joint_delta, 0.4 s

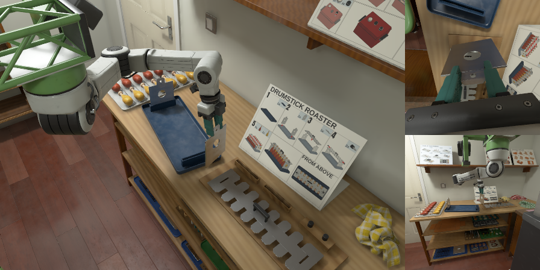R joints -50 78 87 106 -82 -88 23, 769 -60 1128, 4 -14 -99, 98 21 1, 40. Torso joints 592. Base. Camera 191 -699 1905, 46 56 -68, 77 -63 0

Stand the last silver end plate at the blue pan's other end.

R419498509527492506726492
